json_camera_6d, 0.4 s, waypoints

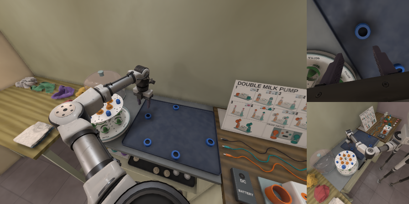R -60 17 729, 0 75 66, 88 32 -36, 57. Base. Camera 627, 0 -75 -66
{"arm": {"position": [-0.060, 0.017, 0.729], "rotation": [0.484, -0.576, 0.659, 0.875, 0.319, -0.364], "gripper": 0.057}, "base": [0.000, 0.000, 0.000]}

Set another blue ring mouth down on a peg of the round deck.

{"arm": {"position": [-0.038, 0.070, 0.783], "rotation": [0.456, -0.591, 0.666, 0.890, 0.303, -0.341], "gripper": 0.057}, "base": [0.000, 0.000, 0.000]}
